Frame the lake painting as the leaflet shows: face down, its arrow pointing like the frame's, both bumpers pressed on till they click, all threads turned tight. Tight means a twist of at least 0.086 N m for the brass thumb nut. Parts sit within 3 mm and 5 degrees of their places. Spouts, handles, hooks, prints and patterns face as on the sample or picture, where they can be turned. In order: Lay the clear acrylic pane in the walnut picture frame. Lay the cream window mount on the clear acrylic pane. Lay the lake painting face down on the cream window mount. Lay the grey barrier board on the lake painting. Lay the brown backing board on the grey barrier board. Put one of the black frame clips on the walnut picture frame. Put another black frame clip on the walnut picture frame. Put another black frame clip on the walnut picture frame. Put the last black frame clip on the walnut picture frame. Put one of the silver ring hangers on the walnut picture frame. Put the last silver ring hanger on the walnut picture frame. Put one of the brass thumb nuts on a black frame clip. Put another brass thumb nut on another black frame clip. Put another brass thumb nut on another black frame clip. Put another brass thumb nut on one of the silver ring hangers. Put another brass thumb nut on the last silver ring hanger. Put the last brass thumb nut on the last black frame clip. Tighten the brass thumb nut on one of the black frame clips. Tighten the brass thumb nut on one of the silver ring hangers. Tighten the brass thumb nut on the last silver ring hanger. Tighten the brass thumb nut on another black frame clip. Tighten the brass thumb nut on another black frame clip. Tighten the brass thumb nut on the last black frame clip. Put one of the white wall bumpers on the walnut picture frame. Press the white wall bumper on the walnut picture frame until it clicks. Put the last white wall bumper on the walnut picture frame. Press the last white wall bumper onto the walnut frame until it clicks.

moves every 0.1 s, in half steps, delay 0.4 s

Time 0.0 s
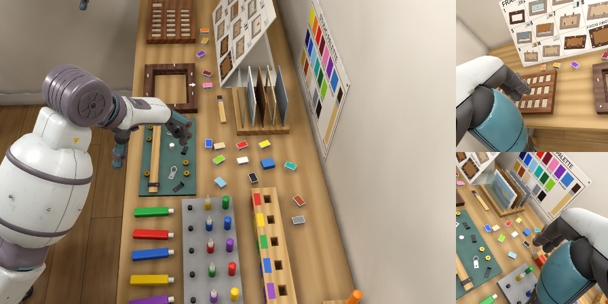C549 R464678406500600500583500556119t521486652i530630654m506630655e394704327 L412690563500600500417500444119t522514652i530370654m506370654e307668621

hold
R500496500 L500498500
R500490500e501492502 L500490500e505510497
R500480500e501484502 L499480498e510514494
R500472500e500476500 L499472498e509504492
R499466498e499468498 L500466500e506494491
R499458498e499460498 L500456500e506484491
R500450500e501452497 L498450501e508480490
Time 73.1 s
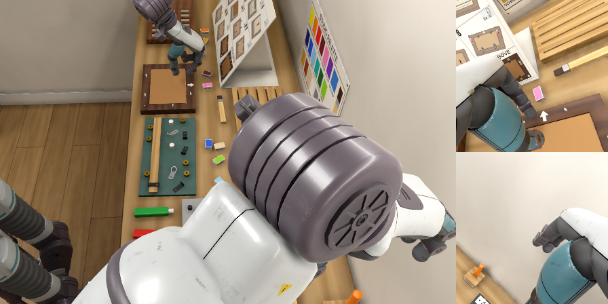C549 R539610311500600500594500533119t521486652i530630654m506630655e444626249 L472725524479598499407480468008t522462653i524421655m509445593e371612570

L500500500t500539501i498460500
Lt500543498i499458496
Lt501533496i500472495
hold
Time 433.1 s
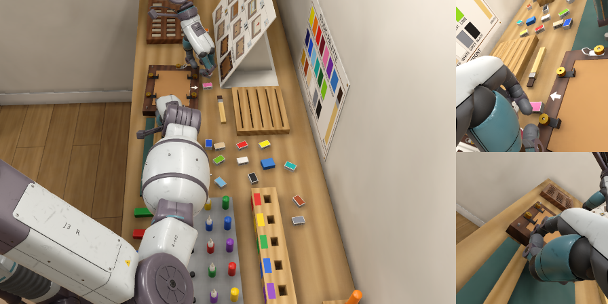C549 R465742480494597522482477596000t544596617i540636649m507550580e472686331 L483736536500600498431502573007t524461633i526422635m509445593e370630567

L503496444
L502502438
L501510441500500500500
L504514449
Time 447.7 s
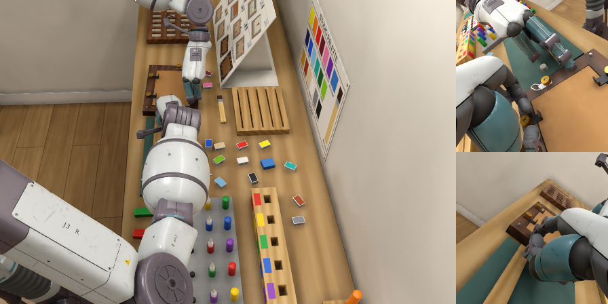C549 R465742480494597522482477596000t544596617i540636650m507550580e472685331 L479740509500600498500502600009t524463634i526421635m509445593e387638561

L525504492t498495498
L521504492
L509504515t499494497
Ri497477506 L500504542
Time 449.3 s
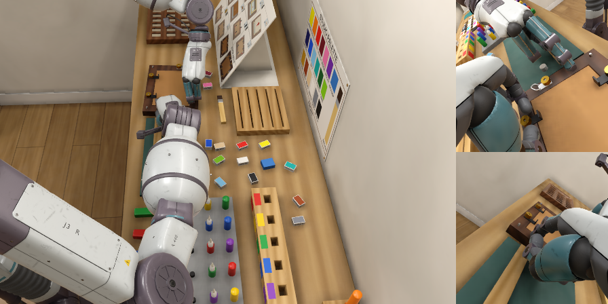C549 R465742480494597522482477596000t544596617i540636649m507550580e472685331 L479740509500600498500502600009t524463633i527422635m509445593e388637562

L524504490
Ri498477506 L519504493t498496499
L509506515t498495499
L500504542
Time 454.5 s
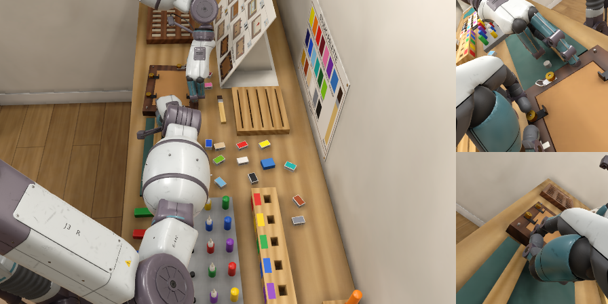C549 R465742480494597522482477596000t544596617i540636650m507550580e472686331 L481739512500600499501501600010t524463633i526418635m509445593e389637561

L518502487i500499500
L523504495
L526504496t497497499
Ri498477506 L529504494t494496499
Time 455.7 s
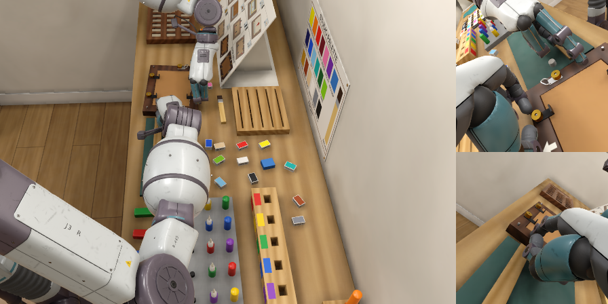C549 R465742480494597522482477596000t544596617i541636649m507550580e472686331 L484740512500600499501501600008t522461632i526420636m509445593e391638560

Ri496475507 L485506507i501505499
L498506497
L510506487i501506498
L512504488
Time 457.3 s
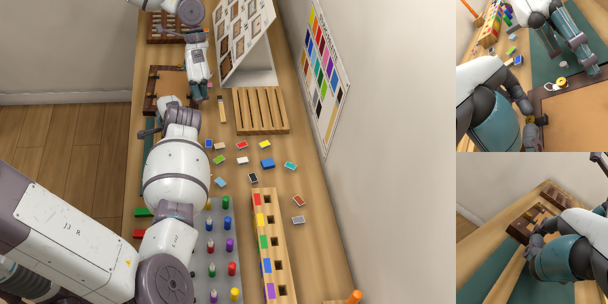C549 R465742480494597523482477596000t544596617i540636650m507550580e472685331 L482740510500600499459501591005t524461633i527424634m509446593e380635564

Li501505500
Lt500501499i500501499
Ri498477505 Lt501496497i501506497m500500498
Ri498478505 Lt501490495i502510494m500501496
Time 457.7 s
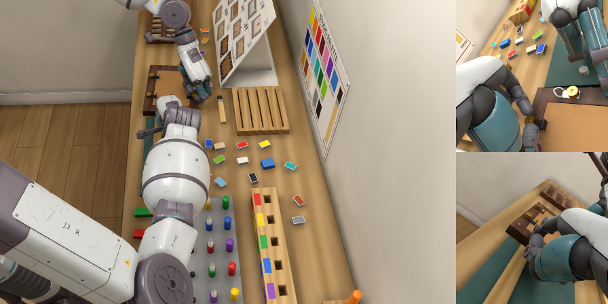C549 R465742480494597523482477596000t544596617i540636650m507550580e472685331 L481740510501600498440502580002t524458633i527426636m509446593e375632566

Ri498477505 Lt502486494i503513493
L502504503500504500500m500500496
Ri497477506 L502504503500522500500t501487494i502514493m500500496
L503504501500540500500m500500496
L502504499498550501500m500500496
L503504501499552503500m500500496
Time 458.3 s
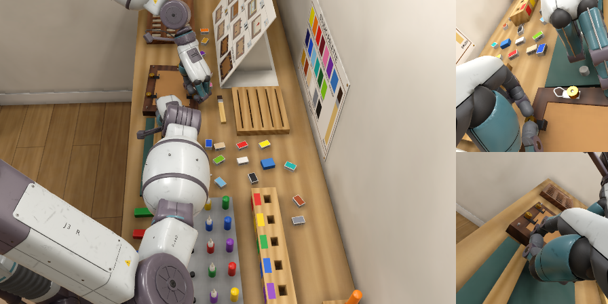C549 R465742480494597522482477596000t544596617i540636649m507550580e472686331 L481740510501600498440502580000t525457632i528427635m509447589e375632566

L503506501501552502500
L502506499500552500500m500500496
L502504499501552502500
L502506499501552502500
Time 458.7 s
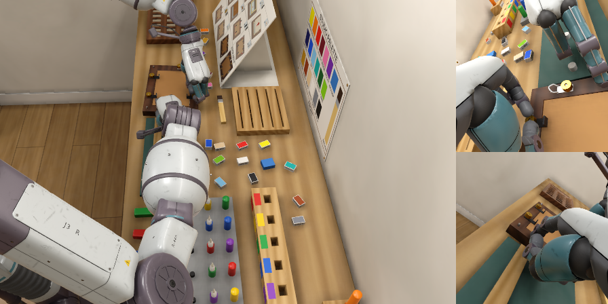C549 R465742480494597522482477596000t544596617i540636649m507550580e472686331 L481740510501600498466502594000t525457633i527427636m509446584e382636563

L502506499501552502500m500498499
L502506499499552503500
Ri497477507 L502506499499552503500e556498477
L500506500501550502500
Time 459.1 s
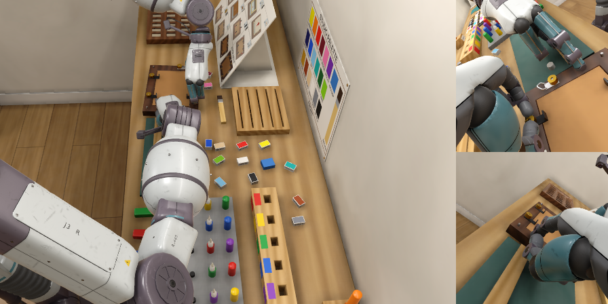C549 R465742480494597522482477596000t544596617i540636649m507550580e472685331 L482740510501600498505502600000t526457633i527427635m509446580e391638560

L500506500501532502500
hold
L501506502
hold
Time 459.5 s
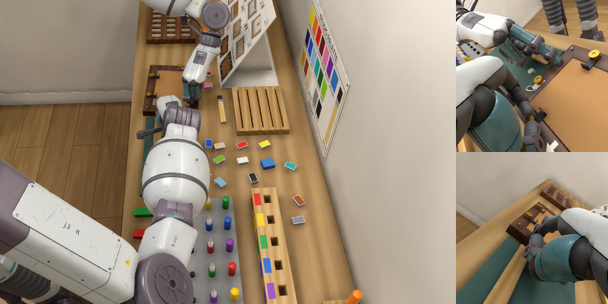C549 R465742480494597522482477596000t544596617i540636649m507550580e472685331 L481740509500600497542502591001t527457633i527427636m509445579e402638555

L502502503500500500500
Ri498477506
hold
hold
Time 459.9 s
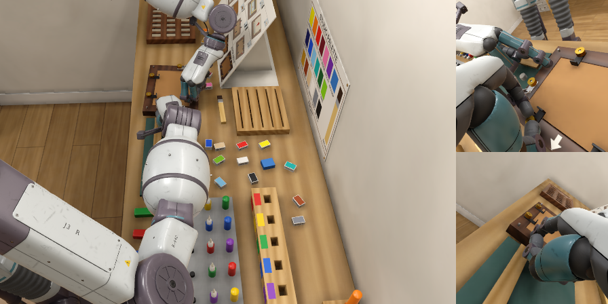C549 R465742480494597523482477596000t544596617i540637650m507550580e472685331 L481740509499600498550503586001t527457633i527428636m509445579e404639555

Lt498489494i503512493m500500499
Ri497476506 Lt499495498i501505497
Lt500501500i500500499m500500501
Li499499500m500500501
Ri497477505 Lt501502500
Li500499500
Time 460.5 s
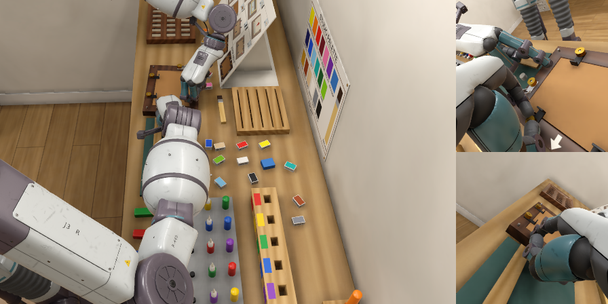C549 R465742480494597522482477596000t544596617i540636650m507550580e472685331 L481740509499600498550502586001t527457633i527427636m509444579e403638555

Lt500503500i499498500
Lt500503500i500497500
Li500497500
Lt499500500m500501504
Lt498500500m500500507
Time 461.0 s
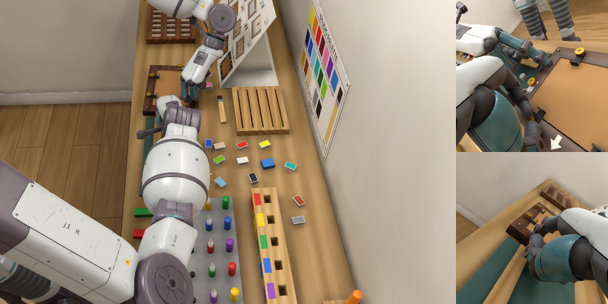C549 R465742480494597522482477596000t544596617i540636649m507550580e472685331 L481740509499600498550502586004t528459633i527425636m509444580e403638555

L503504501501486502500m500500507
Ri498476506 L503506501501466502500t498500500m500500507
L502506503500444500500m500501506
L500504504499424498500m500501505
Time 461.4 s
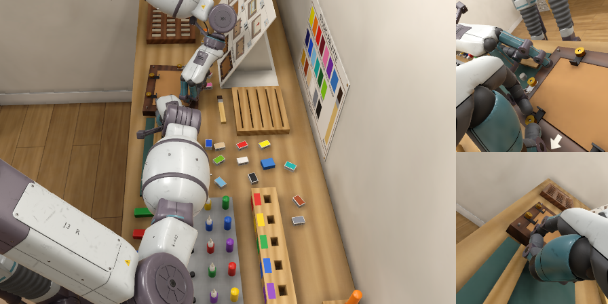C549 R465742480494597522482477596000t544596617i540636649m507550580e472685331 L481740509499600498550502586007t527461633i527423636m509445583e403638555

R499538494i497476507 L500502507499414498500
L500502507499414498500
L500502504497420499500
L500502504496428498500
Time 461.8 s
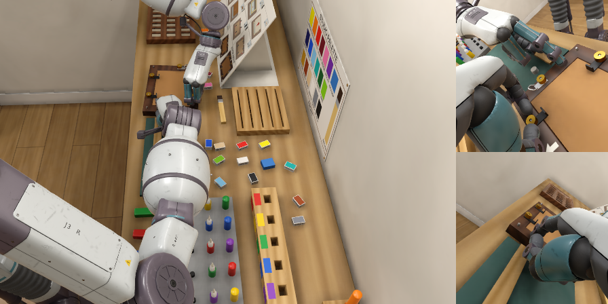C549 R465742480494597522482477596000t544596617i541636649m507550580e472685331 L482740509499600499513501599006t525461633i527422636m509446591e394638559

L500504504498444497500
L499504503499464498500i500502499e476482510
L501504502499482498500t499496500i500505499
Li500505500
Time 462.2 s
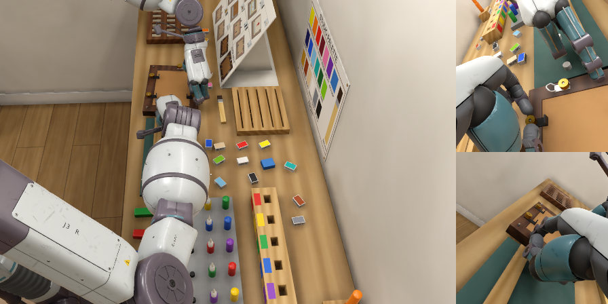C549 R465742480494597522482477596000t544596617i540636650m507550580e472685331 L482740510500600499455501589006t525461633i527422636m509446592e379635564

L501504502t500496500i501505500
Lt501500500i500501500
Lt501495497i501505496m500500498
Lt502489495i502510494m500501496
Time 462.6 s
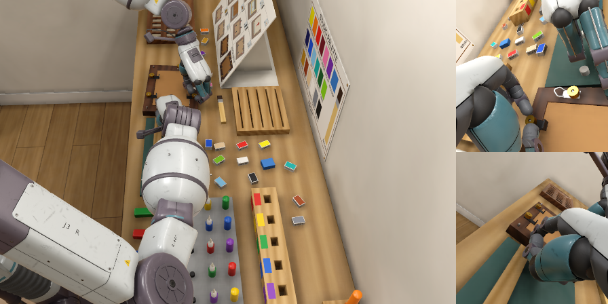C549 R465742480494597522482477596000t544596617i540636650m507550580e472685331 L481740510501600498440502580003t524459633i527426635m509446592e375632566

Lt502487493i503512493
Ri497476506 Lt501488494m500500496
L502504503500516500500t501487494i502512494m500500496
L503504501500538500500m500500496
L502504499500550500500i501513494m500500496
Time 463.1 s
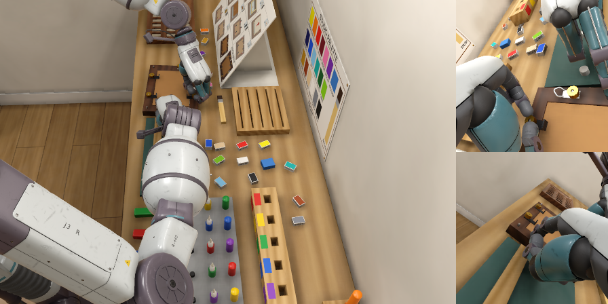C549 R465742480494597522482477596000t544596617i540636650m507550580e472685331 L481740510501600498440502580000t525458632i527428634m509447589e375633566

L502506499501552502500
L502506499499552503500m500500496
L502506499499552503500
Ri498477506 L502506499501552502500
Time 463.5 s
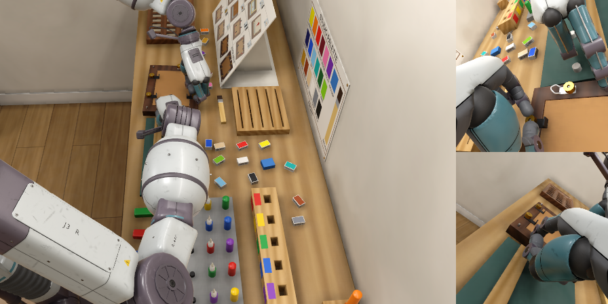C549 R465742480494597522482477596000t544596617i540636650m507550580e472685331 L482740510502600498460502592000t525457632i527427635m509447584e379635564

L502506499501552502500m500499498
L500506500501552502500
L502506499501552502500e556500480
L502506499501552502500m500498499
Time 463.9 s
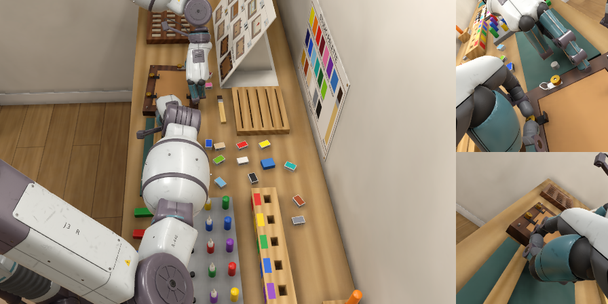C549 R465742480494597522482477596000t544596617i540636650m507550580e472685331 L482740510501600498498502600000t527457632i527428635m509447581e389638561

L500506500501552502500
L500506500501536502500
Ri498477505
hold
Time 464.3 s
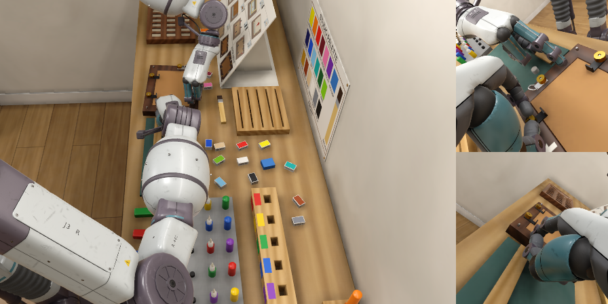C549 R465742480494597522482477596000t544596617i540636650m507550580e472686331 L482740509500600498536502593001t527457633i527428635m509445579e399639557

hold
L502502503500500500500
hold
Ri497476506 Lt497487494
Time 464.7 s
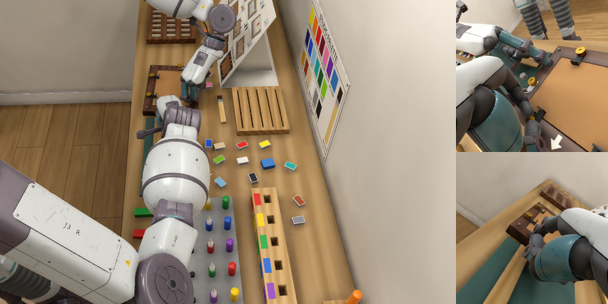C549 R465742480494597522482477596000t544596617i540636649m507550580e472686331 L481740509499600498550502587002t528458633i527427635m509444578e403639555

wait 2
Ri497476507 Lt498494497i501507497
Lt501500500i500501500
Lt501501500i500499500
Lt501502500
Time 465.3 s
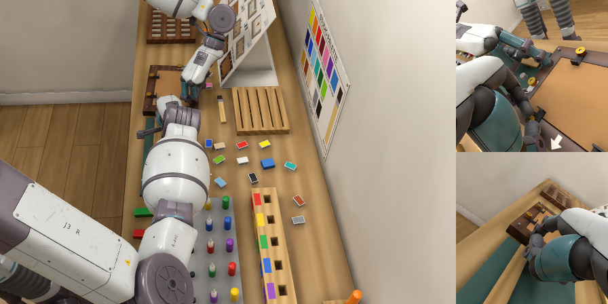C549 R465742480494597522482477596000t544596617i540636649m507550580e472686331 L481740509500600498550502587001t527457633i527427636m509444578e403639555

L501506502i500499499
Lt500502500i500498500
Lt500504500i500497500
Ri498476506
Lt499502500m500501502
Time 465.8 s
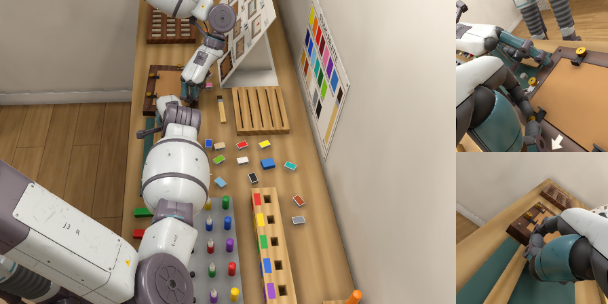C549 R465742480494597522482477596000t544596617i540636650m507550580e472685331 L482740509500600498550502587003t528459633i527426636m509444578e403639555

Lt498500500m500501507
L502500503t497499500
L501494502t497499500m500500507
L504488502501492502500m500500507
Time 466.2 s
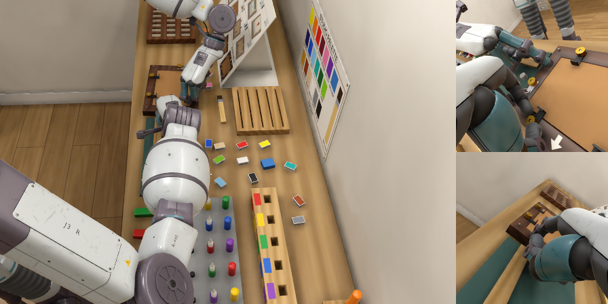C549 R465742480494597522482477596000t544596617i540636650m507550580e472685331 L481740509499600498550502587008t528462633i527423636m509444578e403639555

L505488504501478502500m500500506
L504492507500462500500m500501505
L504498510498446501500
L505500511497438499500
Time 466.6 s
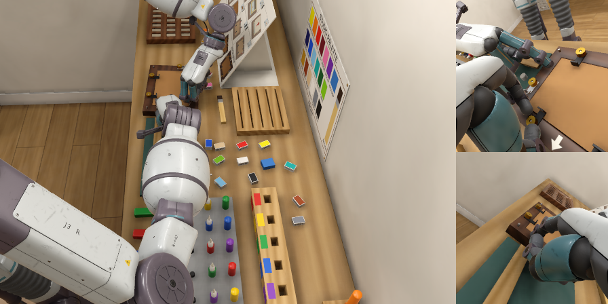C549 R465742480494597522482477596000t544596617i540636650m507550580e472686331 L481739509499600498549502587007t525461633i527423636m509445586e403638555

Ri497477506 L506502510499436498500
L506502510499434498500
L506502510497434499500
L506502510497434499500
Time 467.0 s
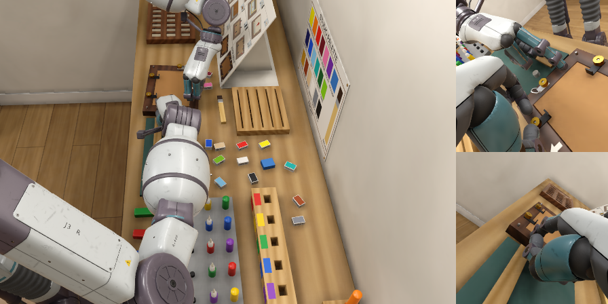C549 R465742480494597522482477596000t544596617i540636650m507550580e472686331 L482737510499600499519501598007t524461633i527423636m509446592e393637560

L506502510499436498500
L505502509499442498500e458476516
L504502507499452498500e470476512
L505502504499468498500e481484507
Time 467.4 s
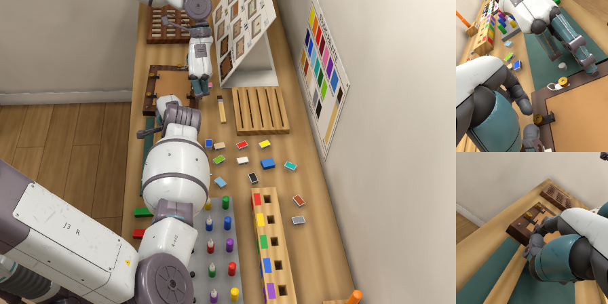C549 R465742480494597522482477596000t544596617i540636650m507550580e472686331 L483736512499600499470501595006t524461633i527423636m509446592e381635564

hold
hold
hold
hold
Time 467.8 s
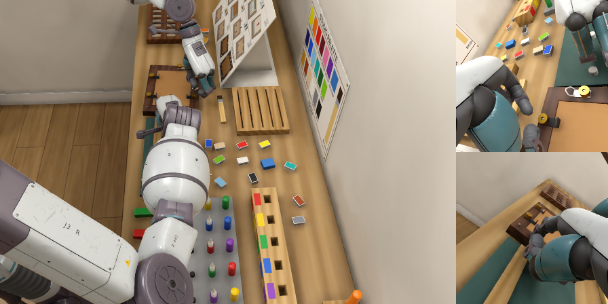C549 R465742480494597522482477596000t544596617i540636650m507550580e472685331 L484736513500600499435501576006t524461633i527423636m509446592e375630567

R500532493
R500522493
R501504494i498477506
R501486494i498478506 L501502502
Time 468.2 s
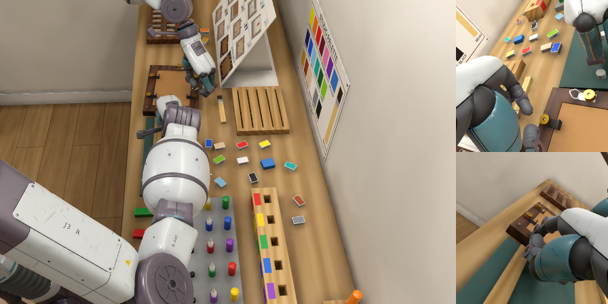C549 R465742480494597522482477596000t544596617i540636650m507550580e472685331 L484736513501600498433502574006t524461633i527423636m509446592e375630567

R501466494
R502450496i499486503
R508440498i501506499
R517442494i502514497
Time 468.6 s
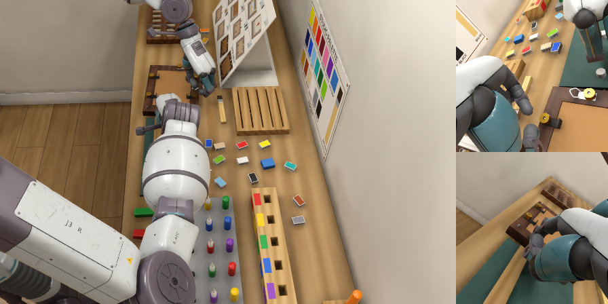C549 R465740479495598518482481597000t544596617i539625653m507550580e474685332 L485736513501600498433502574006t524461633i527423636m509446592e375630567

R533444485i501516496 L497506499500500500500
R551444476i501511497
R561442462i501510496
R564442451 L498504497t500501500i500498500
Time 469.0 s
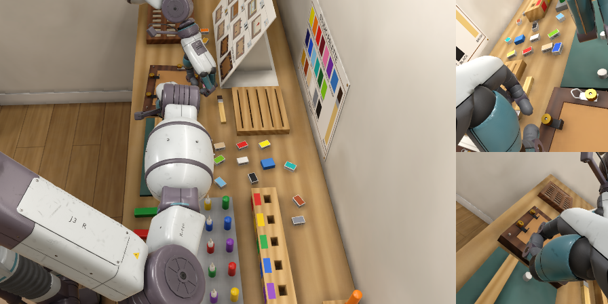C549 R467727478497599514481485597000t544596617i539621655m507550580e478680332 L485736513501600498433502574006t524461633i527423636m509446592e375630567

R560442442 L496500490t499502500i499497500
R556440435 L495492480500504500500
R550440429 L491484463500508500500t500502500
R548444426e506448433 L486478447500510500500
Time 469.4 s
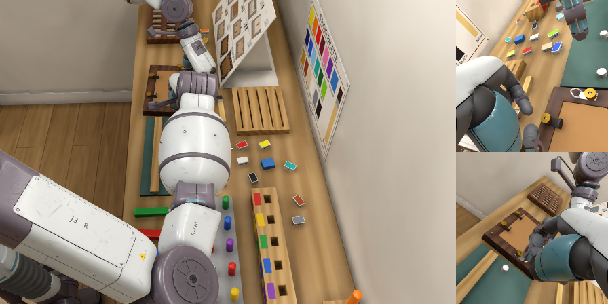C549 R480714470498599514481486597000t544596617i540635650m507550580e484670325 L485736513501600498433502574007t524461633i527423636m509446592e374630567

R548454421 L480478430498512501500
R547462420 L479478419498514501500
R542480423 L474488412500516500500
R539490434 L474496412500516500500
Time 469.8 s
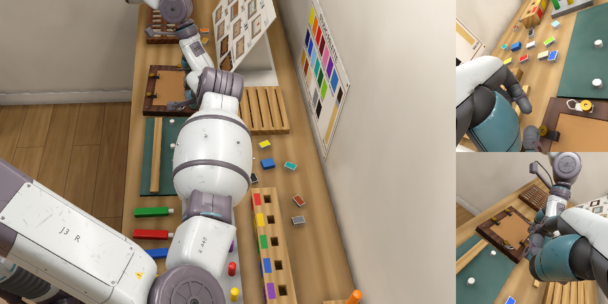C549 R491700455497599514481486597000t544596617i540636649m507550580e486659311 L483732506502600498437502578010t524464633i526420636m509446592e375629567

R529500452 L474506412498516501500
R520504471 L477514413498516501500e538512489
R509506488 L480524418501514502500
L486530427501514502500
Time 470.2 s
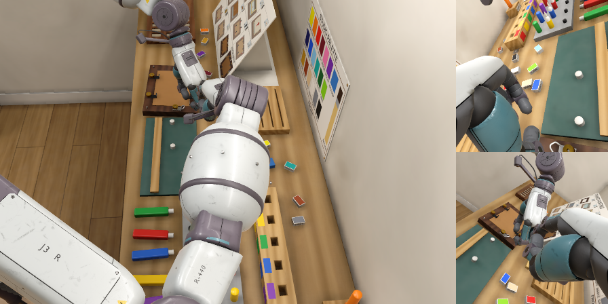C549 R500694438497599514481485597000t544596617i540636649m507550580e483652297 L477729487502600498446502584010t524464633i526420636m509446592e378629566

L489532441498512501500
L493530458500508500500
L496522479
L498514492
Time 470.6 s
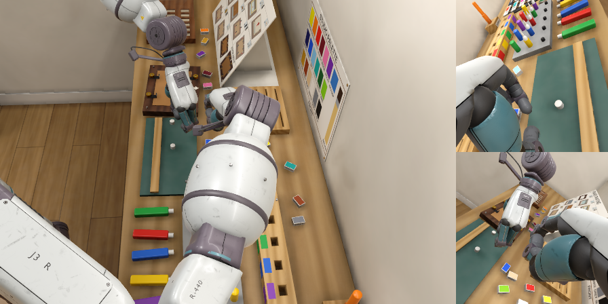C549 R503694434497599514481486597000t544596617i540636649m507550580e481651294 L473733470501600499456501590010t524464633i526420636m509446592e387632563

L499508498
hold
hold
hold
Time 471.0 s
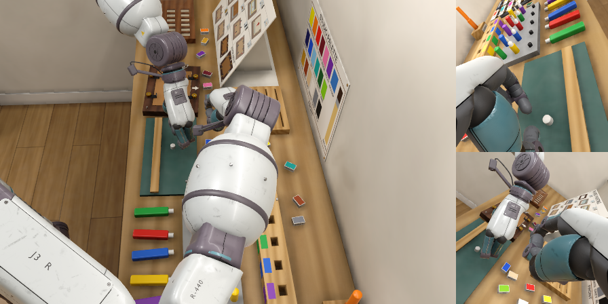C549 R503694434497599514481486597000t544596617i540636649m507550580e482651294 L472738464501600499459501591010t524464633i526420636m509446592e390636561

R500502500
hold
L497500499
L496498498
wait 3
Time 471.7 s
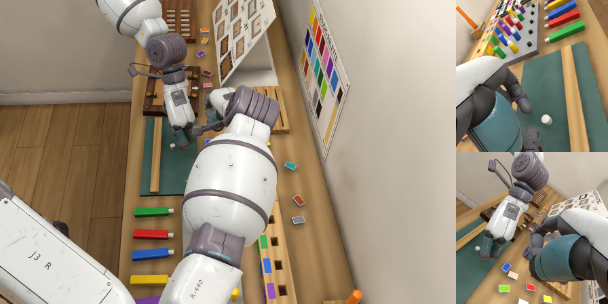C549 R503695434497599514481486597000t544596617i540636649m507550580e482651294 L472738464501600499459501591010t524464633i526420636m509446592e390636561

L493506497
L487510494
L484512493
L486512492
L491516494
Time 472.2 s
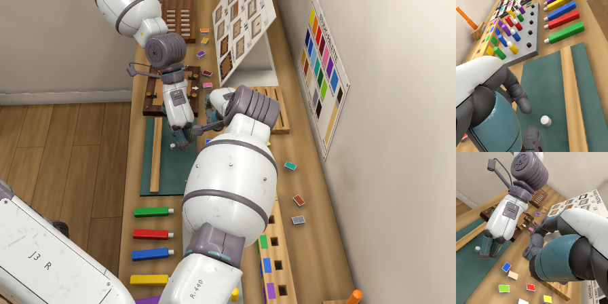C549 R503695434497599514481486597000t544596617i540636649m507550580e482651294 L472738464501600499459501591010t524464633i526420636m509446592e390636561

L496518498e503504498
L500516500e506502499
L500512500
L500508500
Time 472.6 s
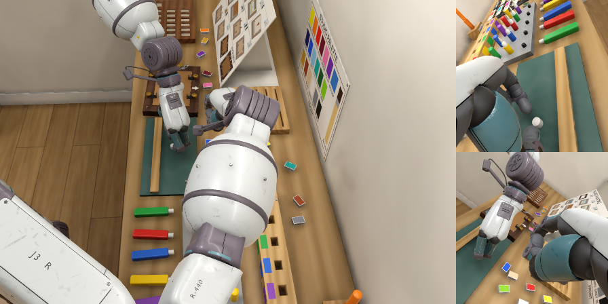C549 R503694434497599514481486597000t544596617i540636649m507550580e481651294 L468741462501600499459501591010t524464633i526420636m509446592e389638561

hold
hold
Lt500497500i500502500
Lt500494500i501505500
